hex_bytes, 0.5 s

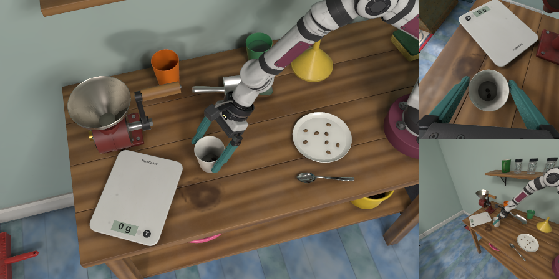R -49 977 526, -47 83 -30, -53 0 85, 80. Camera 1040, -4 87 50, 100 4 0

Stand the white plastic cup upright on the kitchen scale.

7F97FF84780080080009A
